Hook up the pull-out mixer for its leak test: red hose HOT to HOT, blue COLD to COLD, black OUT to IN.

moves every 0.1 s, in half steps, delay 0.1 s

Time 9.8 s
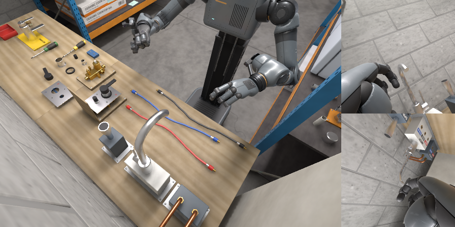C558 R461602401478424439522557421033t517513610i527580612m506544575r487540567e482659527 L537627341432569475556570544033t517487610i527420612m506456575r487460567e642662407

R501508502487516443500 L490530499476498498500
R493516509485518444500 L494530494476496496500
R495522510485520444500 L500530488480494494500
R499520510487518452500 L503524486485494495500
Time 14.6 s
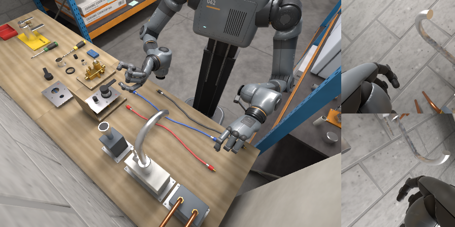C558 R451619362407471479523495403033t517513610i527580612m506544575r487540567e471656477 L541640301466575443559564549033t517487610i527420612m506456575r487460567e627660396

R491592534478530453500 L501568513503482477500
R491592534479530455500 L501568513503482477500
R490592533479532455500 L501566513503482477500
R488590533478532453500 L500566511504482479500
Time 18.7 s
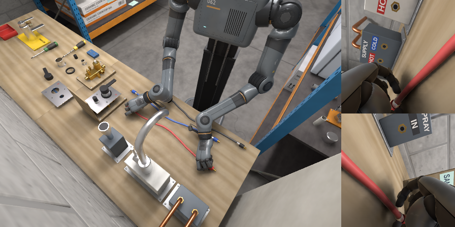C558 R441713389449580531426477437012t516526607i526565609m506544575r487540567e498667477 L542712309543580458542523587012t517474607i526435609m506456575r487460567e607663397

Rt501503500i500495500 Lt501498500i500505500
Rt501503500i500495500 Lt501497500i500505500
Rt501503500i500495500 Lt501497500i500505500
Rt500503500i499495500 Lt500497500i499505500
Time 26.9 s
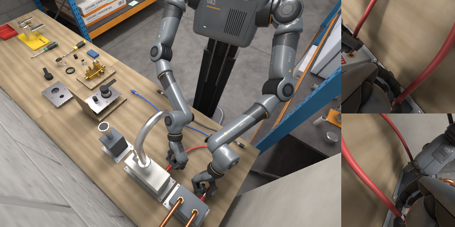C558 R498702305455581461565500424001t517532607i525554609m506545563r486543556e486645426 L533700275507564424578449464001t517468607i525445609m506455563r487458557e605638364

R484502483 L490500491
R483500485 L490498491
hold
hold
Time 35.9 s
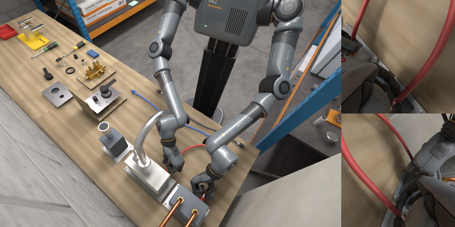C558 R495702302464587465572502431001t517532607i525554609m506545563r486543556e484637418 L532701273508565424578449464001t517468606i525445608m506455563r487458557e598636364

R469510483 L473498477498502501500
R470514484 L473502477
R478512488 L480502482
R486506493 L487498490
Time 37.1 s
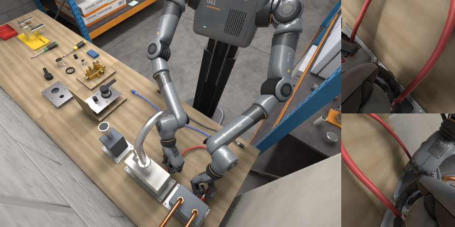C558 R495702302464587465572502430001t517532607i525554609m506545563r486543556e483638420 L532701274507564424578449464001t517468607i525445609m506455563r487458557e603637364

R499500498t501508498i499494496m500499503r500499502 Lt501493498i499506496m500501502r500500501
Rt500494502i501512501m500498507r500499505 Lt500508503i501489502m500500506r500501505
R499498498t500482503i502524502m500500508r500497508 L499496498t500516504i502477503m500502509r500502509
R502488499t501481503i503526502m500501507r500499506 L494488507t500520503i502475502m500501508
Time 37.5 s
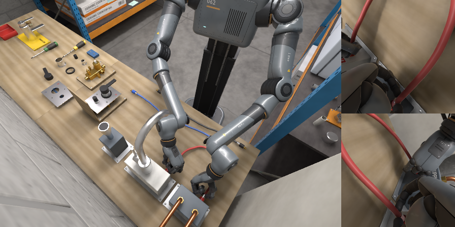C558 R495701302464587465572502430010t517527609i526564610m506543569r487542561e483638419 L532700273507564424578449464011t517474609i525436611m506456569r487459562e603637364

R507476501t500485502i501517501m500500506r500499505 L494480516m500500506r500501505
R510466509t500494500i500506500r500500504 L499470518t500507500i500494500
R510458518e472500516 L510462518500498500500t500502500
R509450531498504501500i500499500e463508531 L520450522501496502500
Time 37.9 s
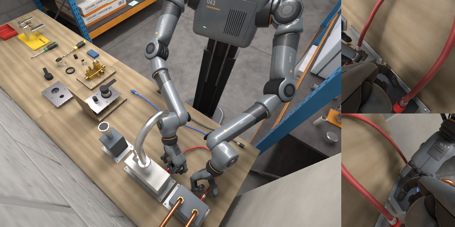C558 R497695303464587465572502430033t517513611i527581611m506543575r487541567e479638421 L532694277507564424578449464033t517488610i527419612m506456575r487460566e608638364

R504446546496510502500e461518547 L529440527500492504500
R489458566491520504500 L529452538499482507500
R475472580487528505500 L521470545498472512500
R466486584484532504500 L514486548499468513500
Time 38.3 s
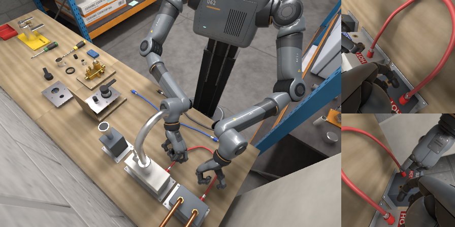C558 R496686317457584465562499422032t517513610i527580611m506543575r487541567e472645435 L538685284513564425585453475033t517488610i527420612m506456575r487460566e619641367

R459494582485534506500 L508492549499468513500
R458500581485536506500 L508498549497468514500
R460500580485536506500 L509498546498466516500
R460502580485536506500 L511500547498466516500
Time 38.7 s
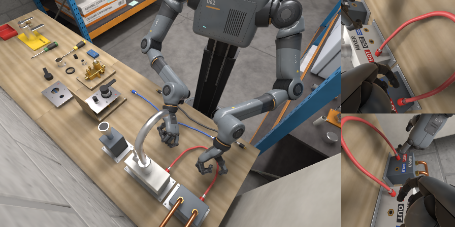C558 R487684334446578468541491409032t517513610i527580611m506543575r487541567e472655454 L540684295524566429593463497033t517488610i527420612m506456575r487460566e623648376

R460502580486536504500 L511498547495466515500
R459504582486534504500 L509500548495466515500
R458504581488534503500 L509500546495466515500
R458506581490536502500 L509502548495466515500
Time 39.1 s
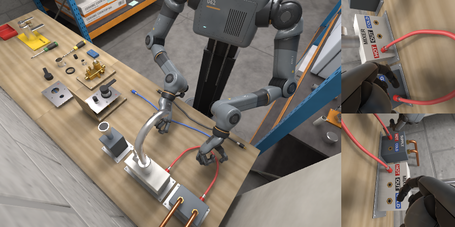C558 R478684352437574475517482403032t517513610i527580611m506543575r487541567e476660471 L543683305534567434594475522033t517488610i527420612m506456575r487460566e624655386

R458506581489536500500 L509504548495468515500
R460508580491534499500 L509506546494468516500
R459508578493534499500e519500559 L510506545494466516500
R459508578492534497500e516496554 L509506546494468516500
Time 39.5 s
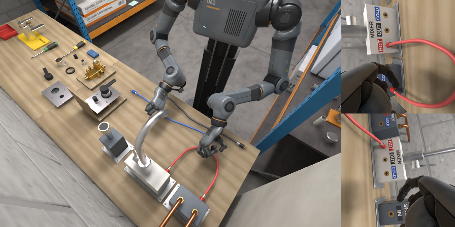C558 R469685370433573487492475404032t517513610i527580611m506543575r487541567e481661486 L546684316541570441588487546033t517488610i527420612m506456575r487460566e623661397

R458510576494534496500 L510506545494468516500
R460510575497532497500 L510508545494468516500
R460510575497532497500 L510508545492468516500
R462508575498534494500 L510510544492468516500
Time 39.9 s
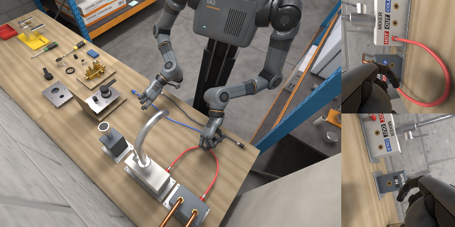C558 R460687387434575500468471410032t517513610i527580611m506543575r487541567e485659497 L548686326545572448575501566033t517488610i527420612m506456575r487460566e621665408

R461510573500534494500 L510510544493468518500
R459510574500532496500 L512510543493468518500
R459512574500532496500e514490533 L512510543493470518500
R461512573502532495500 L510512544493470518500e501504532
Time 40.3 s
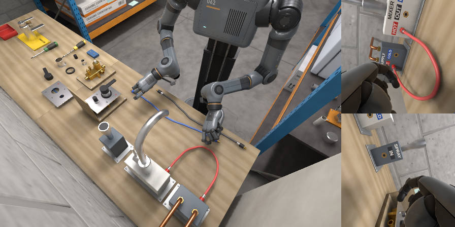C558 R451690403439578515446473421032t517513610i527580611m506543575r487541567e490658505 L550688335546576455556514581033t517488610i527420612m506456575r487460566e620667418

R460512571502532495500 L510512544493470518500e507500512
R468510559502526495500 L510510535494474516500e506500508
R477508542503520497500 L508508525496480510500e499500513
R488504523 L504504514498490505500
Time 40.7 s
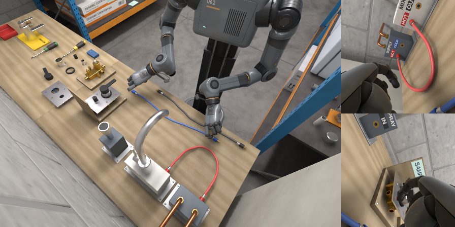C558 R445692417446580527430476432032t517513610i527580611m506543575r487541567e493656510 L552691343546579460537524590033t517488610i527420612m506456575r487460566e621667422

R495502509500504500500
L500500500
hold
hold
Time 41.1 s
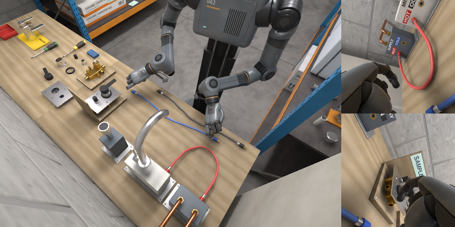C558 R444692418447580528429476434032t517513610i527580611m506543575r487541567e494656510 L553691344546580460536524590033t517488610i527420612m506456575r487460566e621667422

hold
R502498499
hold
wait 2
R502516499t500505497i499495497 L500518500t500495497i499505497
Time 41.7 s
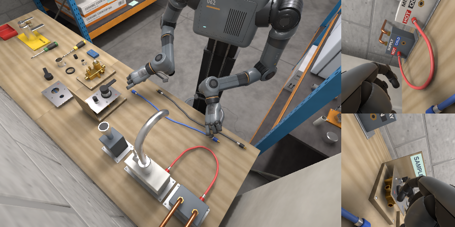C558 R444692418447580528429476433032t517513610i527580611m506543575r487541567e494656510 L553691344546580460536524590033t517488610i527420612m506456575r487460566e621667422

R504536498501500502500 L499538503
R504554498 L499556503502498499500t500495498
R505564496t500504499i499495500 L499564503t500495499i499504499
R505560496t500505500 L498560501t500495500i499505500
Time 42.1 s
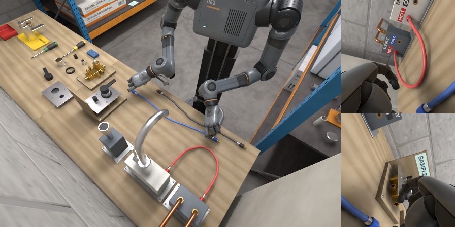C558 R445700417446579528429476434025t517517608i527575609m506543575r487541567e495657509 L552700344546580461535524590026t517483608i527425609m506456575r487460566e620667423

R502550499i499495500 L500550500
R501542502500502500500i499495500 L500542500i499505500
R502534499t500502500i499495500 L501534502t500498500i499505500
R502518499t500502500i500495500 L501520502i499505500
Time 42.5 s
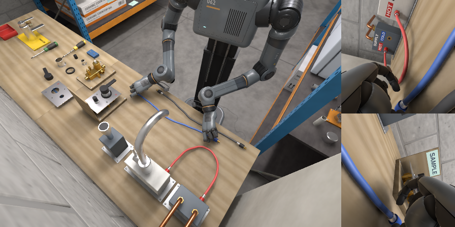C558 R445711417446579529429476434017t517522608i526569609m506543575r487541567e496659507 L552710344546580461535524590019t516479608i526431609m506456575r487460566e620667422

R500506500t500503500i500495500 Lt502497500i499505500
Rt500503500i499495500 Lt503496500i499505500
R499502498t500503500i499495500 L505510496i500505500
Rt500503500i499495500 Lt504495500i500505500
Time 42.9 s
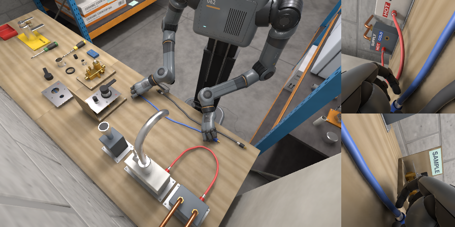C558 R445712418446579529429476434011t517525608i525563609m506543575r487541567e496659507 L552711345546580462535523591014t513477607i525437609m506456575r487460566e619667422

Rt500504500i499495500 Lt504498500i500505500
Rt500504500i499495500 Lt504500500i500505500
Rt500504500i499495500 Li500505500
Rt500504500i499495500 Li500505500
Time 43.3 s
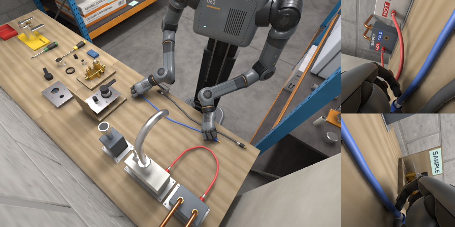C558 R445713418446579529429476434004t517529608i525557609m506543575r487541567e496659507 L552711345546580462535522591010t514476608i525443609m506456575r487460566e619667422

Rt501501499i500497498r500500499 Li500505500
Rt502507497i500493495m500500497r500500497 Li500505500
Rt503515493i499486490 Li500505499
Rt503517493i499485491m500500497r500500497 Li500505499
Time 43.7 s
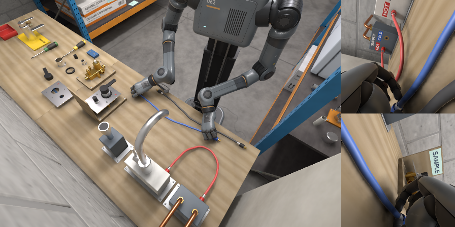C558 R445713418446579529429476434002t517530607i525555609m506543574r487541565e496659507 L552711345546580462535522591008t514476608i524449609m506456575r487460566e619667422

Ri499485491m500500497r500500497 Lt504497499i500502499
Rm500500497r500500497 Lt504491497i499505496m500500498r500500498
Ri499485490m500500497r500500497 Lt504498499i500501499m500501500r500500501
Rm500500497r500500497 Lt504494498i499507496m500500499r500500499
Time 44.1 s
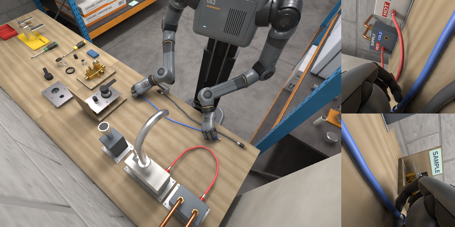C558 R445713418446579529429476434001t517531607i525554609m506543570r487541562e496659507 L552711345546580462535522591004t514474608i524451609m506456574r487460566e620667422

R498500494 Lt505489495i499513491m500500497r500500497
Rm500500497r500501497 Lt505485494i499515489m500500497r500500497
Lt506484493i499516488m500500497r500500497
R501502497m500500497r500501498 Lt506484492m500500497r500500497
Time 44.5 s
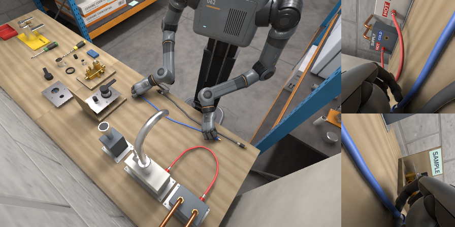C558 R445713417446579529429476434001t517531607i525554609m506544566r487541558e496659506 L552711345546580462535523591003t513472609i524450610m506456571r487460563e620667422

Lt506484491m500500497
Lt506483491m500500497r500500497
Rm500501499r500501499
Lm500500497r500499497
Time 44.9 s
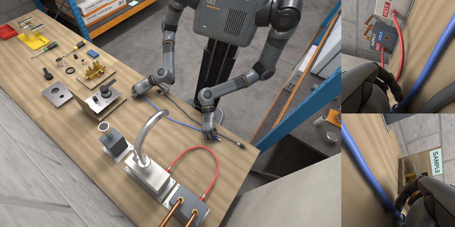C558 R445713417446579529429476434001t517531607i525554609m506544564r487542557e496659506 L552711345546580461535523591002t513472609i524450610m506456568r487460560e620667422

L505504496t506485492i499514488m500500499r500500499
L505498496t505493497i500501495m500500503r500500503
L502494495t504502499i501485499m500500506r500501506
L499494492498502501500t504506500i502481499m500500506r500501506
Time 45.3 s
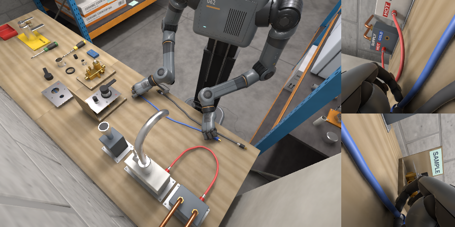C558 R445713417446579529429476434001t517531607i525554609m506544564r486543556e496659506 L552711345546580462535523591002t514471609i524448609m506456568r487460560e620667422

L493496490498506501500t502509501i502481501m500500506r500500505
L490500487500508500500t502508500i501491501
L489502485500508500500t502505499i500497500m500500502
L489504485500510500500t503503498
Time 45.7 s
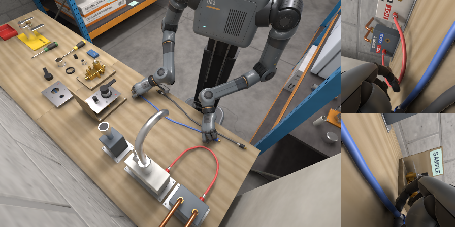C558 R445713417446579529429476434001t517531607i525554609m506544564r486543556e496659506 L551710342544580459539523589020t516479608i526429609m506457575r487460566e620667420

L493508488
L497510493498504501500t503499499
Lt503498500
L501510497t504497500
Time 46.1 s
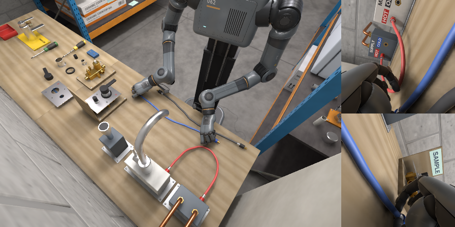C558 R445713417446579529429476434001t517531607i525554609m506544564r486543556e496659506 L549710341543580458543523587022t516482607i526429609m506456575r487460566e620667419

Lt504496500
Lt504496499
Lt505495499
L503508497t505503500i501493500
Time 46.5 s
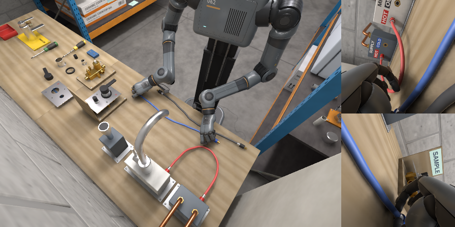C558 R445713417446579529429476434001t517531607i525554609m506544564r486543556e496659506 L549710341543580458544523587021t516480607i526429609m506456575r487460566e620667419

L505508502t506507503i501491503
L509508507498498501500t506509504
L513510516498496501500t505510503
L516510522498494501500t505511502
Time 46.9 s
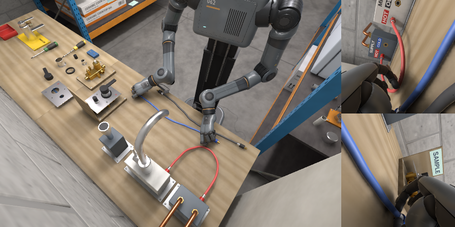C558 R445713417446579529429476434001t517531607i525554609m506544564r486543556e496659506 L550710341543580458543523587027t517482610i527421612m506456575r487460566e621667420

L516510523498494501500t505511501i500499500
L515510520498494501500t505510501
L511510515
L508500510498496501500t504508500
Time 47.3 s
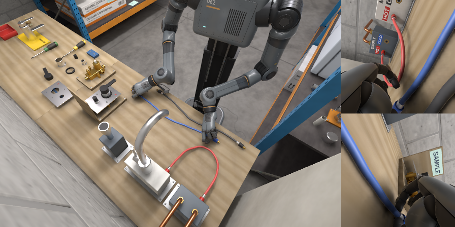C558 R445713417446579529429476434001t517531607i525554609m506544564r486543556e496659506 L552710345544580460540523589033t518487611i527420612m506456575r487460566e622667423

L507486506498494501500e502500499
L499476498496494500500t503505499
L490472487496494500500t499499499
L489480483t497495499
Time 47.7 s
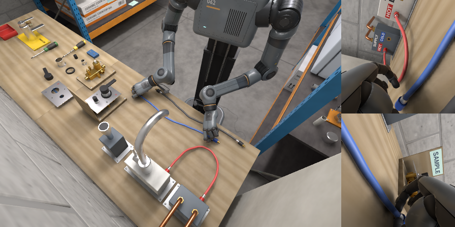C558 R445713417446579529429476434001t517531607i525554609m506544564r486543556e496659506 L553707345546580461537523590040t521494611i527420612m506456575r487460566e621667422

L493490490t496494500
L499498498
hold
hold
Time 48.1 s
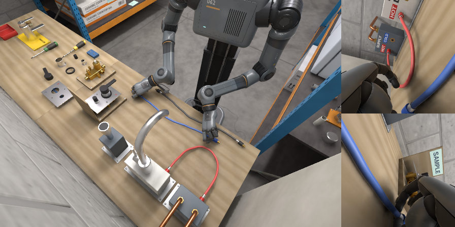C558 R445713417446579529429476434001t517531607i525554609m506544564r486543556e496659506 L551705343546580461535524590033t517488611i527420612m506456575r487460566e620667422

L503510501t500495497i500505497
L505520502
L505526502500498500500
L503526501t500496499i500504499
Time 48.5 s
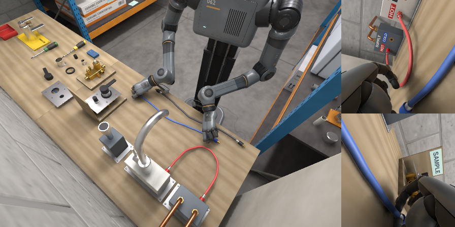C558 R445713417446579529429476434001t517531607i525554609m506544564r486543556e496659506 L552707344546580461535524590027t517484608i527424609m506456575r487460566e620667422

L500524500t500495500i500505500
L500520500
Lt500497500i500505500
Lt500498500i499505500
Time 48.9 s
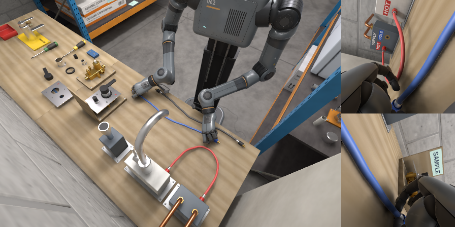C558 R445713417446579529429476434001t517531607i525554609m506544564r486543556e496659506 L552712344547580461535524591020t516479608i526429609m506456575r487460566e619667422

Lt501498500i500505500
Lt501497500i500505500
Lt501497500i500505500
Lt501496500i500505500
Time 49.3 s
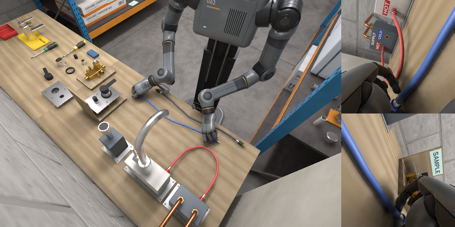C558 R445713417446579529429476434001t517531607i525554609m506544564r486543556e496659506 L552712344546580461535524591014t517477607i526435609m506456575r487460566e620667422

Lt500496500i499505500
Lt500496500i499505500
Lt500496500i499505500
Lt500496500i499505500
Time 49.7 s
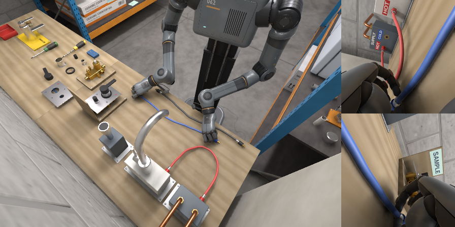C558 R445713417446579529429476434001t517531607i525554609m506544564r486543556e496659506 L552712344546580461535524591007t517472607i525441609m506456575r487460566e620667422

L500500500i499505500
Lt500501500i500501500
Lt501496498i500505497m500500498r500500499
Lt502489495i499509493m500500497r500500497
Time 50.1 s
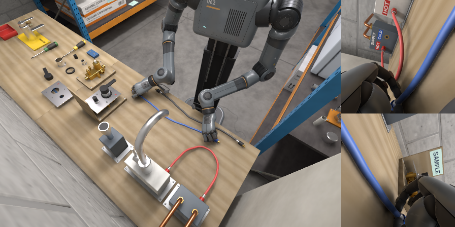C558 R445713417446579529429476434001t517531607i525554609m506544564r486543556e496659506 L552712344546580461535524591004t517471608i525444609m506456575r487460566e620667422

Lt502485493i499513491m500500497
Lt502484493i499514491m500500497r500500497
Lt502485494m500500497r500500497
R500496500 L500496500m500500497
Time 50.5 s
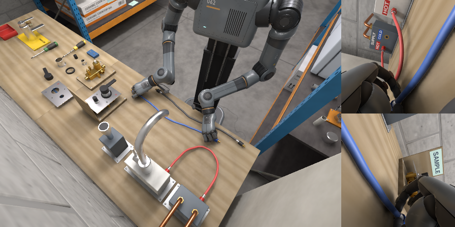C558 R445713417446579529429476434001t517531607i525554609m506544564r486543556e496659506 L552712344546580461535524591001t517468607i525445608m506456571r487460563e620667422

R500478500 L500478500i499515491m500500497r500500497
R500456500e493494509 L500456500t503485494m500500497r500500497
R500434500500498500500e491492510 L499434498
R501420497502496499500e492494508 L500422496501504497500t503484493m500500497r500499498
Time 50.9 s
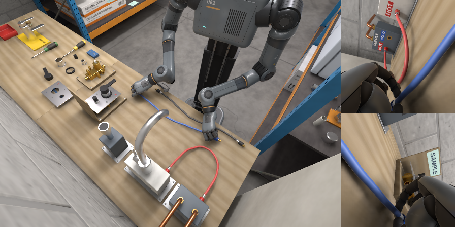C558 R445706417446579529429476434001t517531607i525554609m506544564r486543556e495658508 L552706343546580461535524591001t517468607i525446609m506456567r487460559e620667422

R503420486507492497500e487498495 L498422486506512493500
R504430472514484492500 L499432472512518488500
R505452461518478490500 L497452462515522485500i499515490m500499498r500499499
R507470456519476490500 L496468458515526483500
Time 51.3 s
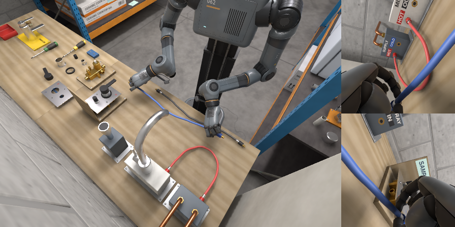C558 R446690413447580529435483426001t517531607i525554609m506544564r486543556e491658505 L552690339547579461545516588001t517468607i525445609m506456565r487459558e619667418

R507482456518476490500 L496480458515528483500
R508486458518474490500 L494486459517528484500
R510488457518474490500 L494488461517528484500e501490450
R511488454518474490500 L494488461515530485500e503488451
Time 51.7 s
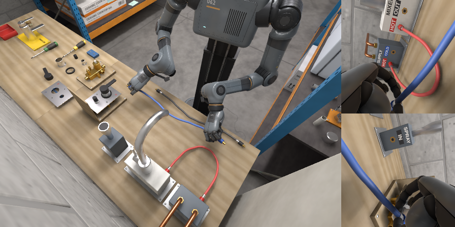C558 R448687403447579530449499414001t517531607i525554609m506544564r486543556e485659497 L551686331549578461563499577001t517468607i525445609m506455564r487458557e619665408

R510490452517472489500 L494490459516530487500
R511490450515472489500 L492490460515530489500
R513492449513472490500 L490490461515532489500
R517492447513472490500 L488492462515532489500
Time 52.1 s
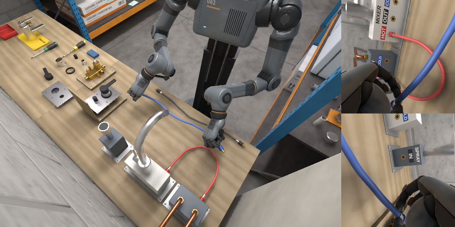C558 R450684392447579529468513406001t517531607i525554609m506544564r486543556e479660487 L549684322548578459578484560001t517468607i525445609m506455564r487458557e618662399

R520492444511470491500 L486494462514532492500
R523494441510470492500 L486494462512532493500
R524496438508470492500 L483494464511534495500
R527498435506468493500 L481496465509534496500
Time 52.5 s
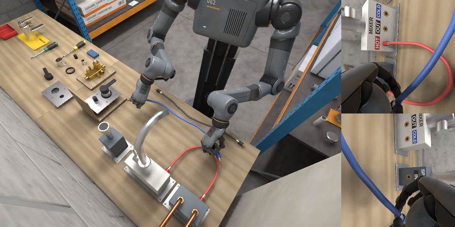C558 R454683380446580524491523403001t517531607i525554609m506544564r486543556e475659475 L546682313542579455589473537001t517468607i525445609m506455564r487458557e617658389

R530500433504468494500 L478500468508534499500
R534500431503468497500 L476500469506536500500
R537502428501466497500 L472502470504536500500
R538504425500466500500 L470504471501536502500
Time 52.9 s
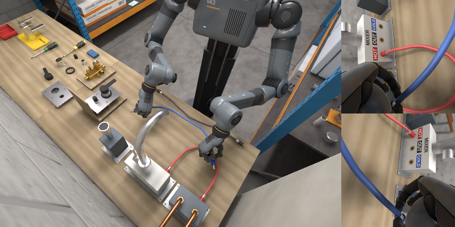C558 R461683365443581514515527405001t517531607i525554609m506544564r486543556e473657464 L540682306531581450595470510001t517468607i525445609m506455564r487458557e616654381

R540508425498468501500 L469506474499536503500
R544508423499468503500 L467508477497536503500
R544508423498466505500 L465510480494536502500
R545510422496466506500 L465510480493536503500
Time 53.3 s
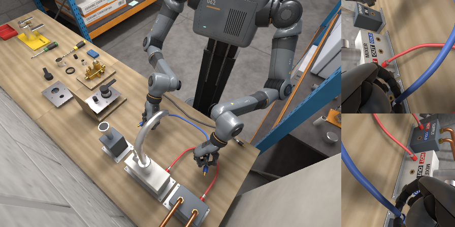C558 R470685347440580500537527411001t517531607i525554609m506544564r486543556e473654451 L532684300515580442595472485001t517468607i525445609m506455564r487458557e615650376

R548512423494468507500 L464510481491534504500
R545512427495470509500 L464510482491532504500
R535510440497476508500 L470508486493528503500
R527506456498482505500 L479506491494520502500
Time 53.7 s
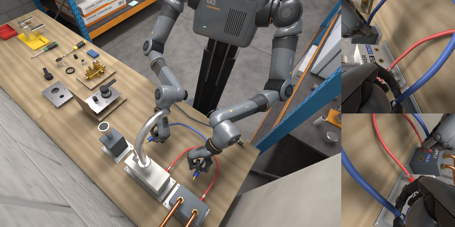C558 R479687330437576484555528421001t517531607i525554609m506544564r486543556e476651440 L524686296498576435589472464001t517468607i525445609m506455564r487458557e612646372

R515502479 L490504496496510502500
R505500496498496501500
hold
hold
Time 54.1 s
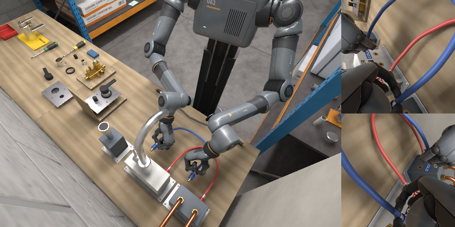C558 R482688326437575479559529425001t517531607i525554609m506544564r486543556e477650438 L522687295493575434586471458001t517468607i525445609m506455564r487458557e611646371

L500498500
hold
hold
hold
